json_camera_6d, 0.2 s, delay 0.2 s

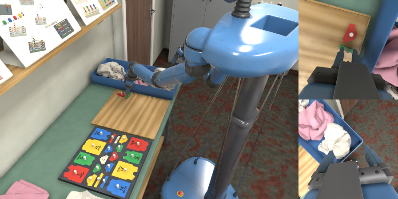R 217 -291 1807, -28 50 82, 80 -35 49, 94. L -153 -57 1780, -24 73 64, 28 -58 76, 28. Base. Camera 1105, 2 -79 -62
{"right": {"position": [0.217, -0.291, 1.807], "rotation": [-0.535, -0.789, 0.302, 0.798, -0.355, 0.487], "gripper": 0.094}, "left": {"position": [-0.153, -0.057, 1.780], "rotation": [-0.930, -0.361, 0.067, 0.280, -0.581, 0.764], "gripper": 0.028}, "base": [0.000, 0.000, 0.000]}

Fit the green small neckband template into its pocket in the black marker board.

{"right": {"position": [0.217, -0.291, 1.807], "rotation": [-0.535, -0.789, 0.302, 0.798, -0.355, 0.487], "gripper": 0.094}, "left": {"position": [-0.155, -0.044, 1.790], "rotation": [-0.929, -0.366, 0.061, 0.280, -0.583, 0.762], "gripper": 0.000}, "base": [0.000, 0.000, 0.000]}
